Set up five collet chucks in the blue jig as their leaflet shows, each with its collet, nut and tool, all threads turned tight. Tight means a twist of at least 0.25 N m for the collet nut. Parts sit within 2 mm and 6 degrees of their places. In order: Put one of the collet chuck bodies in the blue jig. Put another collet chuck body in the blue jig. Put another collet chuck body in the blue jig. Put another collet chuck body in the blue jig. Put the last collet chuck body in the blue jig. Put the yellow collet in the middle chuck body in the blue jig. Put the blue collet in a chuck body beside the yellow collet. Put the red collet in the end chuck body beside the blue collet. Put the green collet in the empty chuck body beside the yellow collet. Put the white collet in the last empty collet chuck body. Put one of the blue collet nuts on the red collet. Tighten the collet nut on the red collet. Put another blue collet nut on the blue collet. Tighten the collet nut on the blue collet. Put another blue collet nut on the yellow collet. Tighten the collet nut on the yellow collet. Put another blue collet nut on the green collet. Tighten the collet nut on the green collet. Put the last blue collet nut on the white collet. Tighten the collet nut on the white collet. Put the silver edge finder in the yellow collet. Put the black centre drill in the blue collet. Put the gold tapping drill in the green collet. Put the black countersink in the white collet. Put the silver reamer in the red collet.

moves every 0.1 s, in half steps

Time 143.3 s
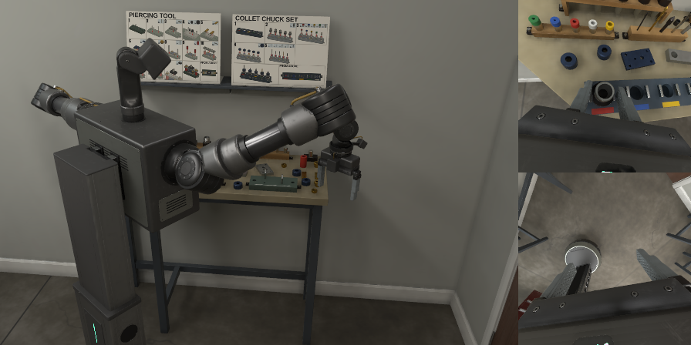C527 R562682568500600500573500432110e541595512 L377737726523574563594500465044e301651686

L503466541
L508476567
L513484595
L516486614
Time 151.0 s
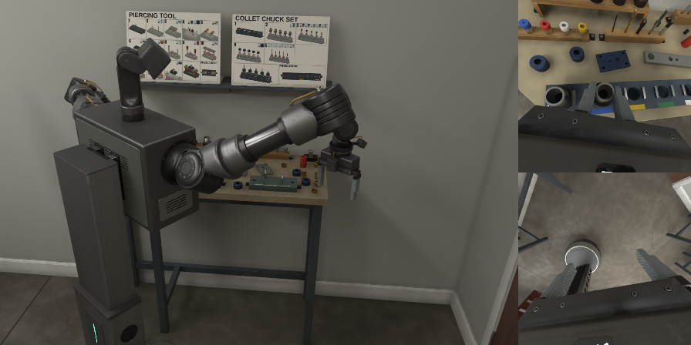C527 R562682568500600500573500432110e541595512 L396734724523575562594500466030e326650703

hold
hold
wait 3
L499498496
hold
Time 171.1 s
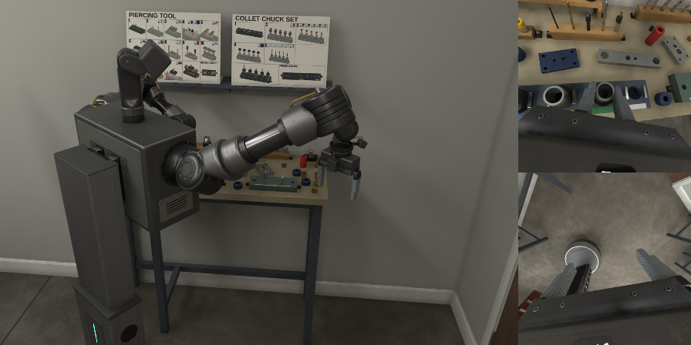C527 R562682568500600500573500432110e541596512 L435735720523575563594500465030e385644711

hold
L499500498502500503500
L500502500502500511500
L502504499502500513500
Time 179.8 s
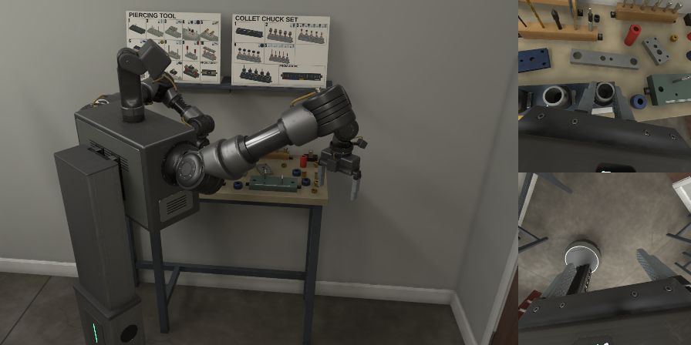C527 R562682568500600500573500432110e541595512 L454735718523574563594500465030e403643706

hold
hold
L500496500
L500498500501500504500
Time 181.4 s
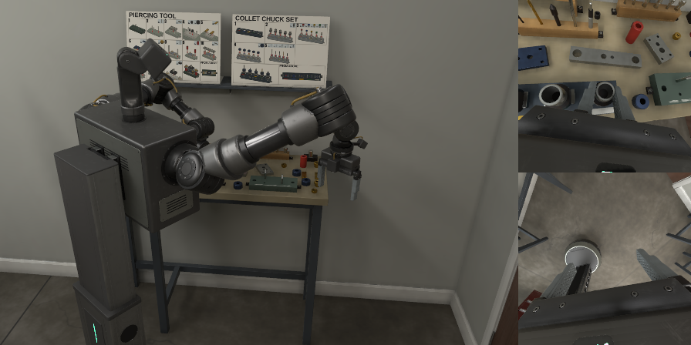C527 R562682568500600500573500432110e541595512 L454738718523574563594500465030e403645706

hold
L499496498
hold
hold
hold
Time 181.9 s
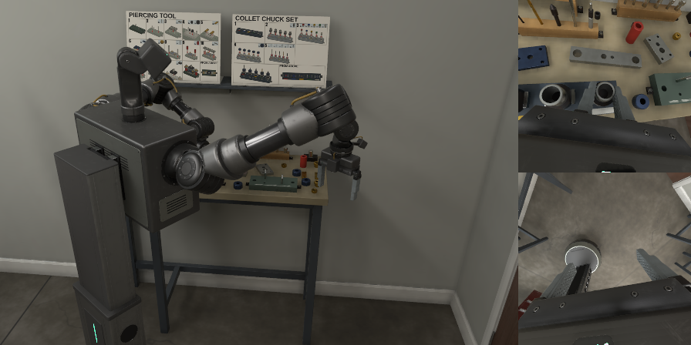C527 R562682568500600500573500432110e541595512 L454737718523574563594500465030e403645706

L499498498500500500514
hold
hold
hold
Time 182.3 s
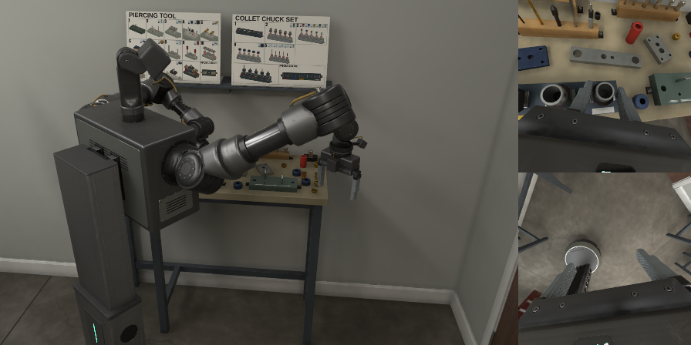C527 R562682568500600500573500432110e541595512 L454737718523574563594500465044e403645706

L500502500
hold
hold
hold
L497480499
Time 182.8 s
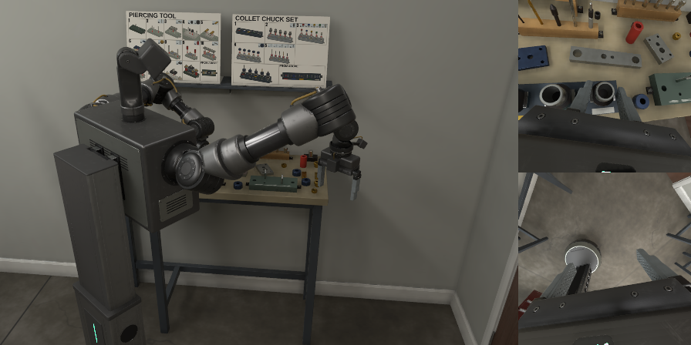C527 R562682568500600500573500432110e541595512 L454737718523574563594500465044e403645706

L493462504500500500491
L480454516
L460462529
L434476549e411476526
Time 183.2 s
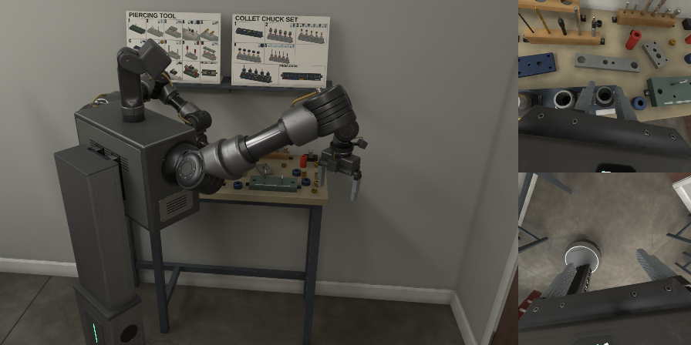C527 R562682568500600500573500432110e541595512 L452730720524575562594499465038e397640708

L407488567e374498531
L401504571e346524526
L399514572e342532519
L400516574e346522504
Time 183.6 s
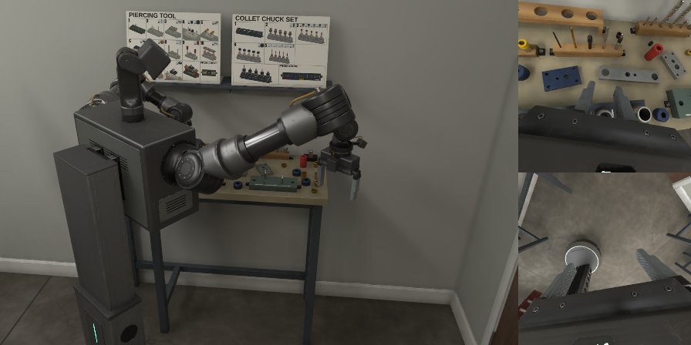C527 R561682568500600500573500432110e541595512 L433730733523575563594500465035e370642713

L405518571e351528494
L405516571e354534480
L399518572e364530473
L398518573e385516469
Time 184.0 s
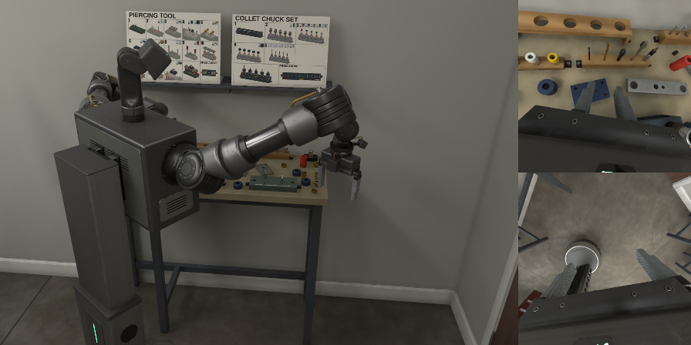C527 R562682568500600500573500432110e541595512 L414734747523574563594500466035e343647710

L401518571
L407516569
L414516565
L432520557
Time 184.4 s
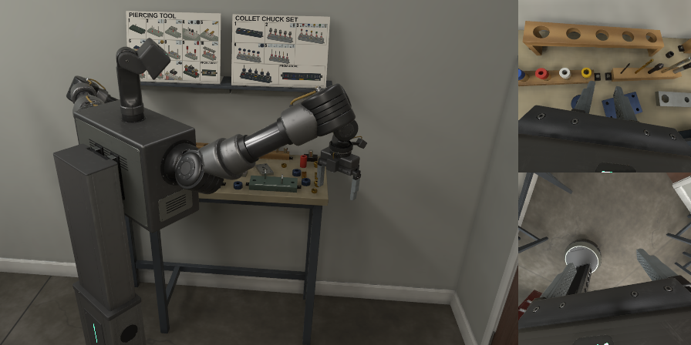C527 R561682568500600500573500432110e541595512 L396737761523574563594500465035e327649704

L452524551e481520489
L478528539e503518501
L493528529
L506516516
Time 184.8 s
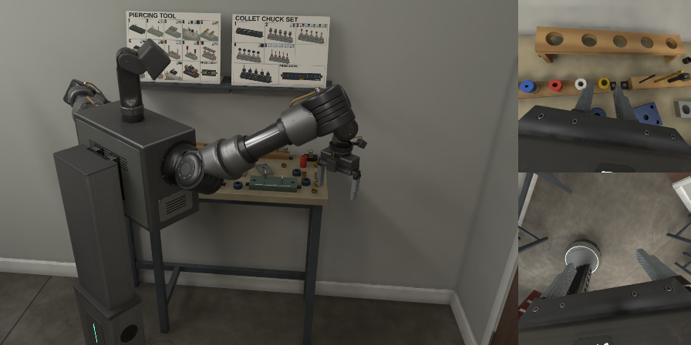C527 R561682568500600500573500432110e541595512 L389742768524574563594500465035e326652703

hold
hold
hold
hold
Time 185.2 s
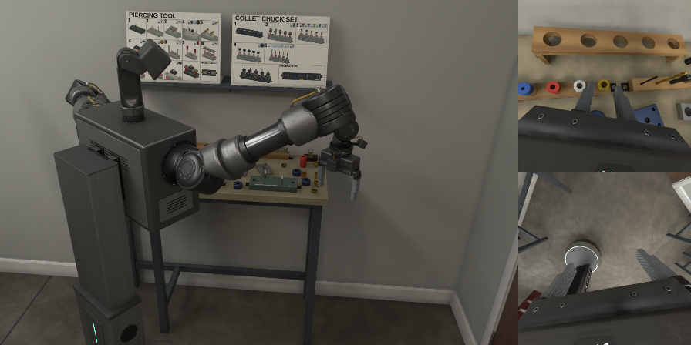C527 R562682568500600500573500432110e541595512 L390743770523574563594500465035e327653704

L503514512
L507526522
L511532524
L509524521501500502500
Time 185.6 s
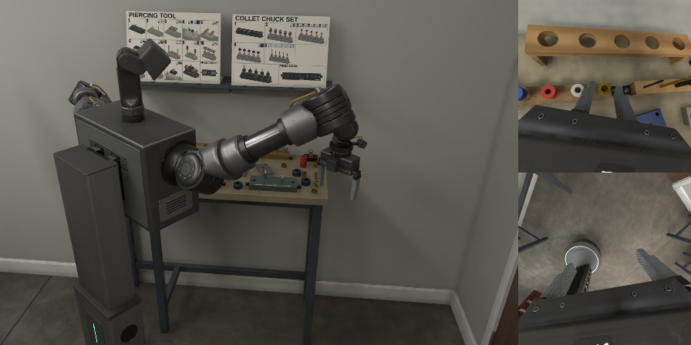C527 R562682568500600500573500432110e541595512 L391747773523574563594500465035e331655705

L505514511
hold
hold
L500498500500500500465
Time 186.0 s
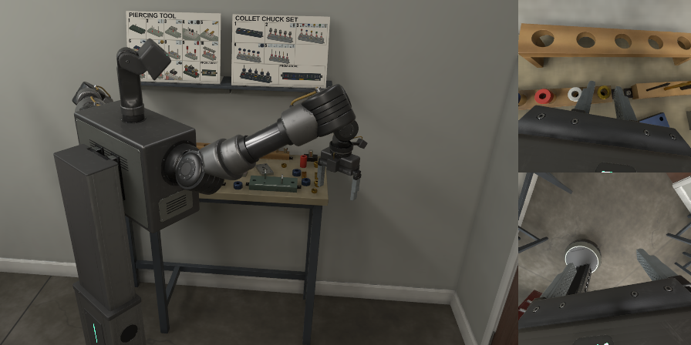C527 R562682568500600500573500432110e541595512 L391749774523574563594500465035e333656706

hold
hold
hold
hold
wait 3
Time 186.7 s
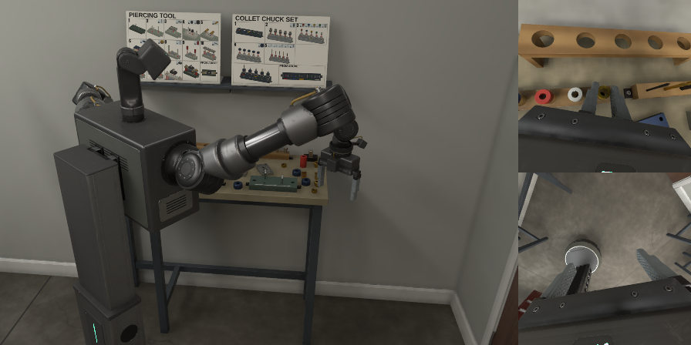C527 R562682568500600500573500432110e541595512 L391749774523574563594500465022e333656706

L499482498
L501464497
L506448487
L513446469
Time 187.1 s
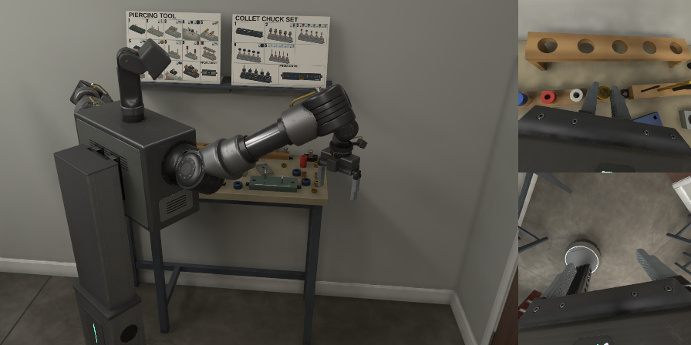C527 R562682568500600500573500432110e541595512 L392743774523574563594500465022e330653705

L524452446
L532460426
L539464411
L543464406e507486503
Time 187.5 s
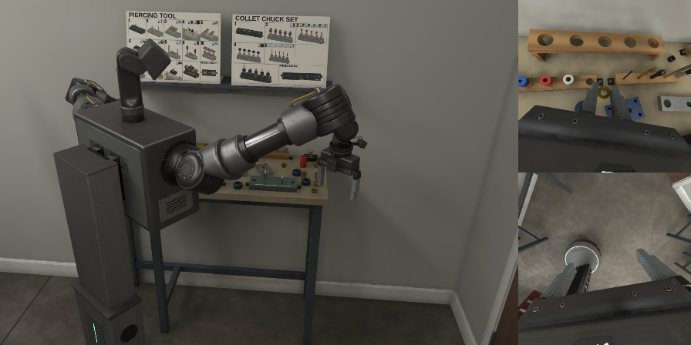C527 R562682568500600500573500432110e541595512 L397735761523574563594500465022e327650704

L545464402e523482509
L544464401e536480514
L544464401e553478522
L545464402e577474528
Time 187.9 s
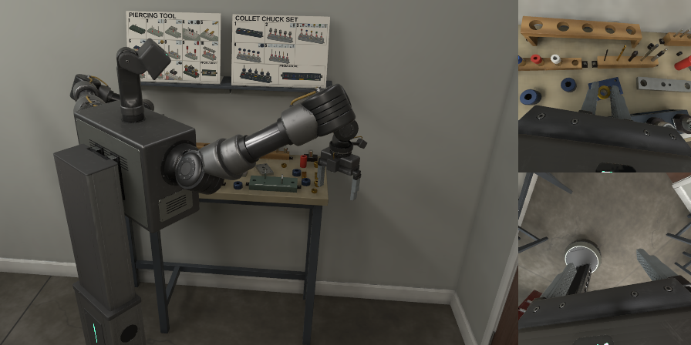C527 R562682568500600500573500432110e541595512 L406727742523574563594500465022e332647706

L541468407e598470531
L536472418e609470526
L529480435e604470519
L521490452e595466513
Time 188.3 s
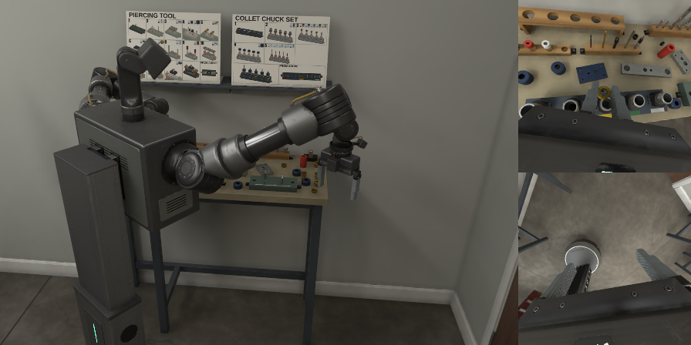C527 R562682568500600500573500432110e541595512 L413722725524574563594500465022e350641711

L511506473e568480508
L506518487e544492504
L501516494e517502501
Le504502499
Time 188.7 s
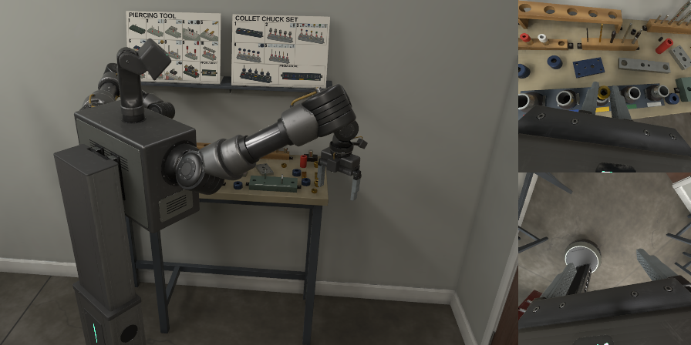C527 R562682568500600500573500432110e541595512 L415724722523574563594501465022e360639712

hold
hold
hold
hold
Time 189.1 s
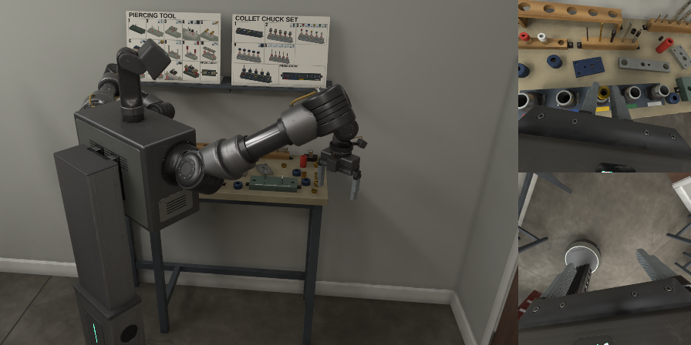C527 R562682568500600500573500432110e541595512 L415724722523574563594500465022e360639712

hold
L501500502
hold
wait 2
L502512499
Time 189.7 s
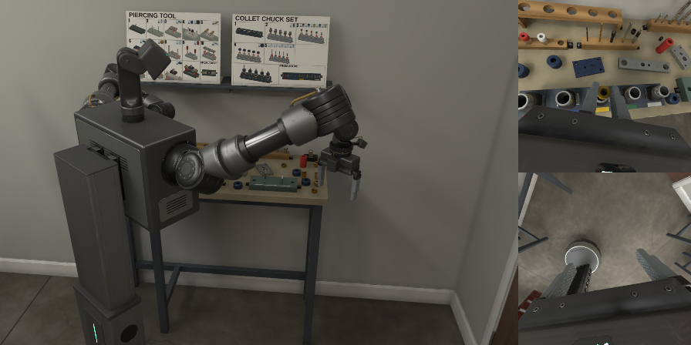C527 R562682568500600500573500432110e541595512 L415724722523574563594501465022e360639712

L502524499
L500532500
L497528499499500498500
L497524499
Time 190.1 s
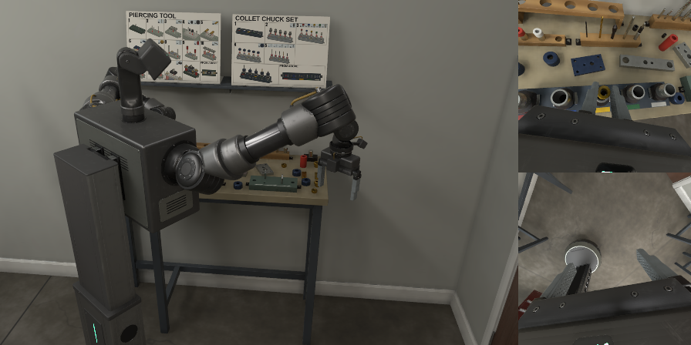C527 R562682568500600500573500432110e541595512 L415729722523574563594500465022e360643713

L499518498500500500512
hold
L502504499
hold
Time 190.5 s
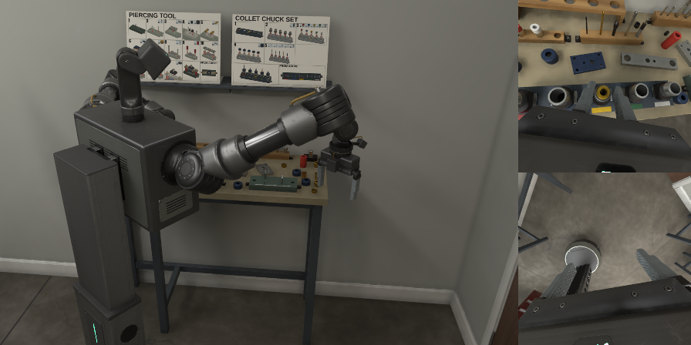C527 R562682568500600500573500432110e541595512 L415731722523574563594500465034e360645713

hold
hold
hold
hold
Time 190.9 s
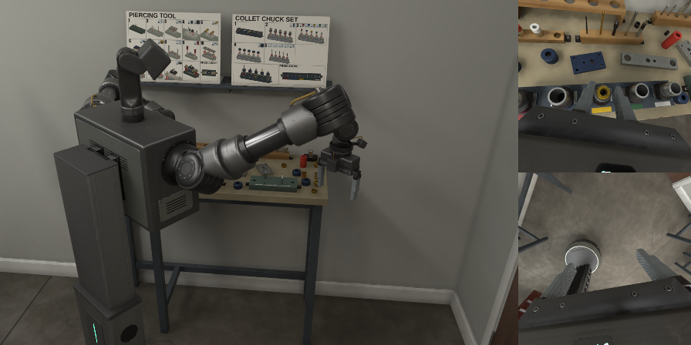C527 R562682568500600500573500432110e541595512 L415731722523574563594500465034e359645713

L495484503
L488470508
L471468522e426482490
Re500500500 L451482535499500498500e386498480
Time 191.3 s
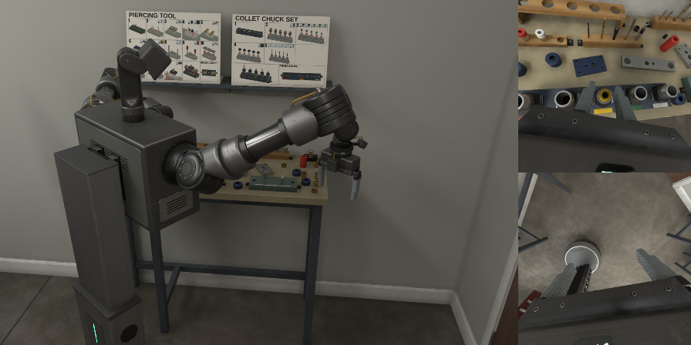C527 R562682568500600500573500432110e541595512 L413727723523575563594500465034e354643712

L429496552e346518461
L416510561e338532445
L410512570e346530435
L406518572502502499500e365522431
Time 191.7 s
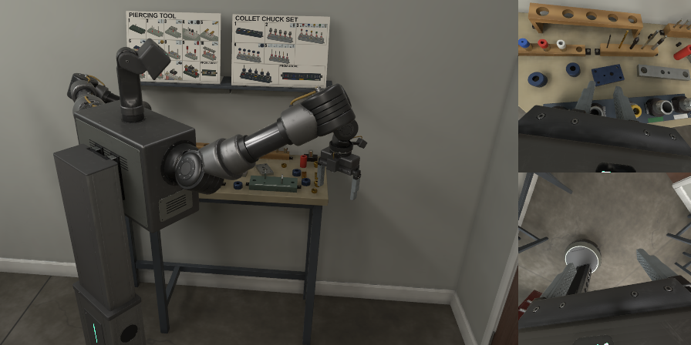C527 R561682568500600500573500432110e541595512 L398728734523575562594500466034e325647703

L408520571
L410518570
L408520571
L408520571
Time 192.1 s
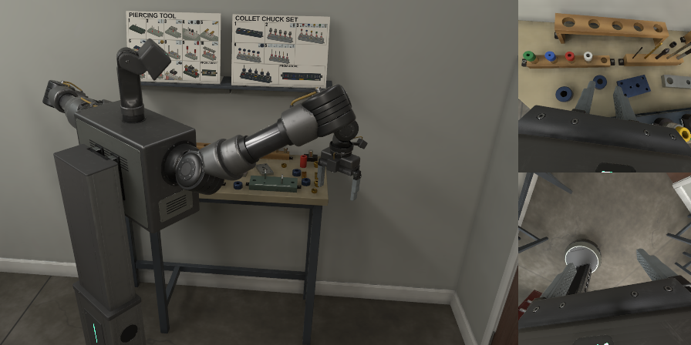C527 R562682568500600500573500432110e541595512 L381732748524574562594500465034e308650692

L406522572
L408522571
L412520566
L423518561
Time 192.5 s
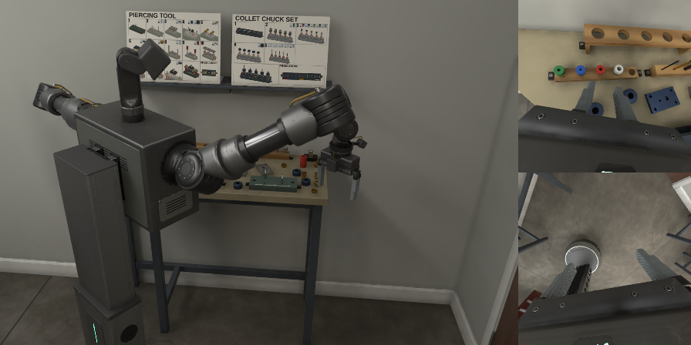C527 R561682568500600500573500432110e541595512 L363736762524574562594499465034e302651687

L440522554
L460526548
L482530538
L499526527
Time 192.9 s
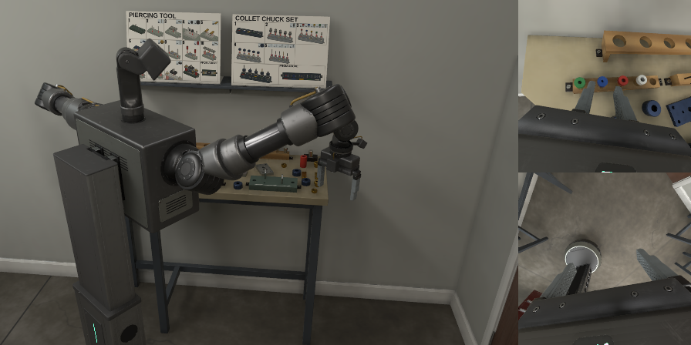C527 R561682568500600500573500432110e541595512 L354741771524574562594499465034e305651689

L504516514
hold
hold
L499498498
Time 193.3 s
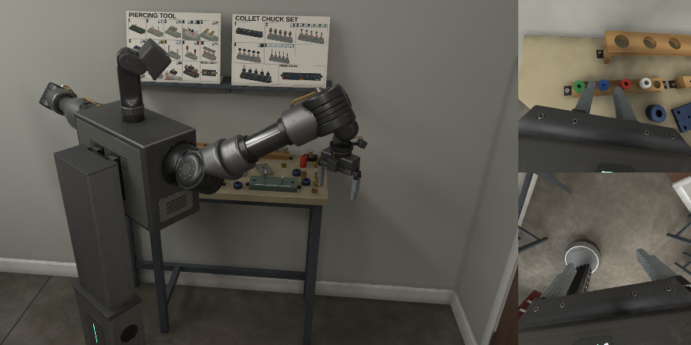C527 R562682568500600500573500432110e541595512 L354743773524574563594499465034e307652691

hold
L502506506
L506518516
L509526521501498502500
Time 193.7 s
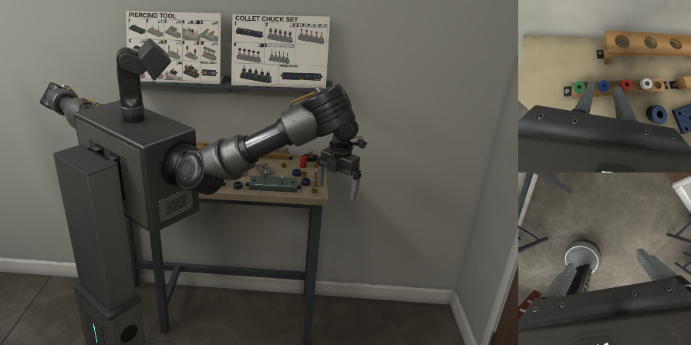C527 R562682568500600500573500432110e541595512 L354745774524574563594499465034e309652692

L507526522
L506518516
L503510508
hold
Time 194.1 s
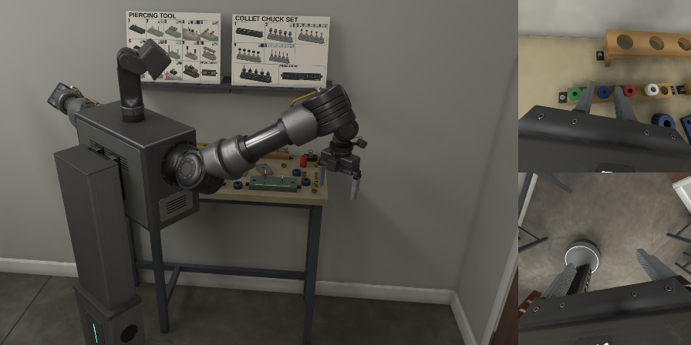C527 R562682568500600500573500432110e541595512 L356749778523574563594500466034e313654695

hold
L500498500500500500466
hold
hold
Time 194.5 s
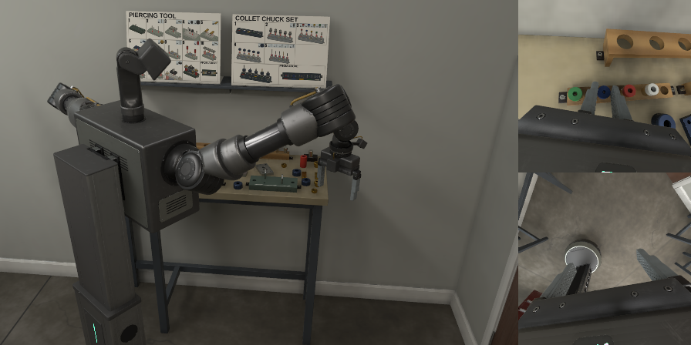C527 R562682568500600500573500432110e541595512 L356749778523574563594500466022e313654695

hold
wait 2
L499480498
L502460496
L512446482
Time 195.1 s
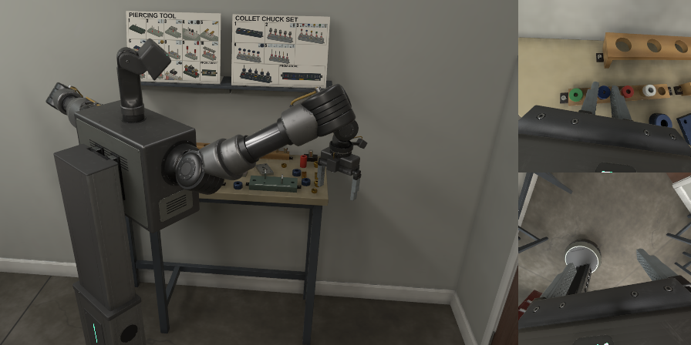C527 R562682568500600500573500432110e541595512 L356745777523574563594500466022e311653694

L526446463
L542452441
L555460424
L566466412
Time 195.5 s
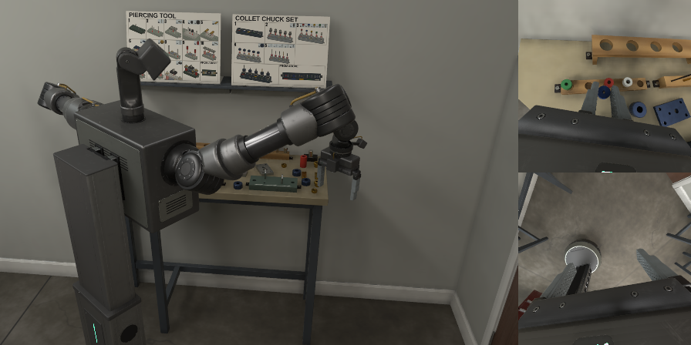C527 R561682568500600500573500432110e541595512 L363736767523574563594500466022e305651689

L569466406
L571466404
L573464403
L573464403
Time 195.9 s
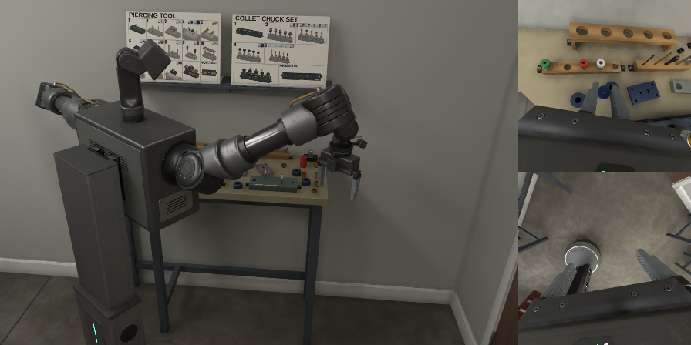C527 R562682568500600500573500432110e541595512 L377729749523574563594500466022e304650689

L571466404
L569470408
L565472413e581486556
L554478430e591482560
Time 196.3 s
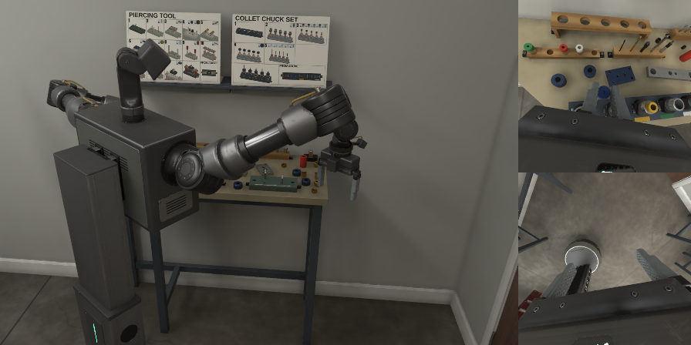C527 R562682568500600500573500432110e541595512 L390723731523574563594500465022e314649696

L542484448e589480551
L524504467e564492534
L512518482e538502518
L501520494e515506504
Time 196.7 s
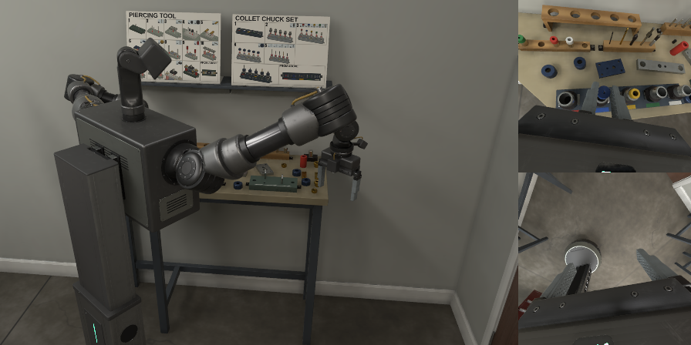C527 R562683568500600500573500432110e541595512 L396722724523574563594500466022e326647703

L499508498
L499502498
hold
hold
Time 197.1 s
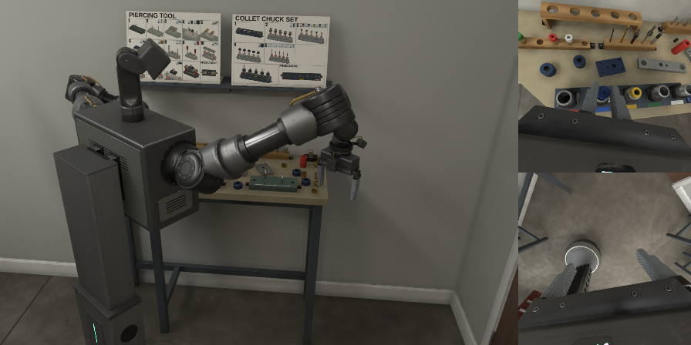C527 R561682568500600500573500432110e541595512 L395724724523574563594500466022e327647704

hold
L500512500
L501524502500502500500
L501530502
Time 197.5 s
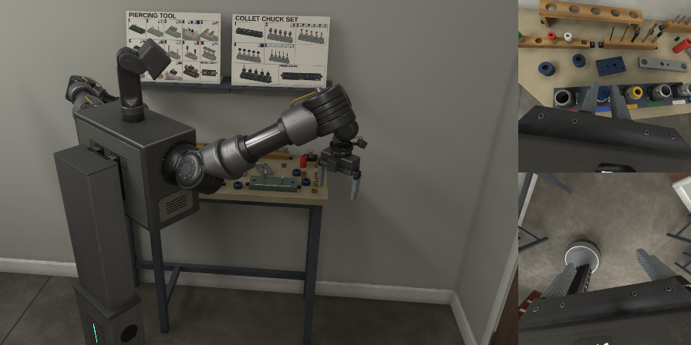C527 R562682568500600500573500432110e541595512 L396726724523574563594500465022e326648703

L500528500
L500522500499500498500
L500518500499500498512
hold
